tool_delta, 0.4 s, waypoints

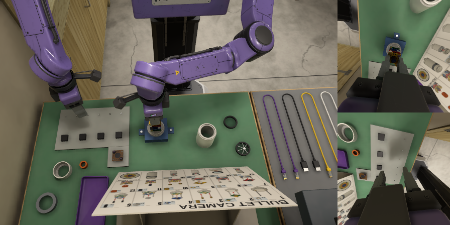R -284 675 376, 0 100 0, -41 0 91, 50. L -45 680 340, 0 100 0, 11 0 -99, 24. Base. Camera 796, 0 89 46, 100 0 0

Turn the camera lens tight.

R500500500500500501500 L500500499500500381499 B500500500
